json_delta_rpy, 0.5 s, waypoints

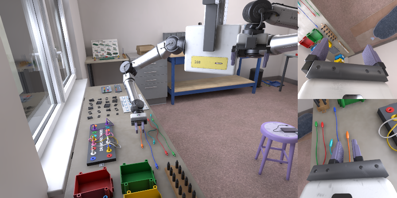R 439 -280 63, 72 53 -45, 59 -80 0, 26. L 430 221 482, 0 0 -100, 0 100 0, 94. Base. Camera 1225 250 634, -80 -47 -37, -49 87 -4

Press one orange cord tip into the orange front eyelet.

{"right": {"position": {"x": 49.1, "y": 38.6, "z": -25.7}, "rotation": {"roll": -0.1, "pitch": 0.1, "yaw": 0.2}}, "left": {"position": {"x": -0.2, "y": 0.0, "z": -0.1}}, "base": {"forward": -0.1, "left": -0.1, "turn_left": 0.0}}
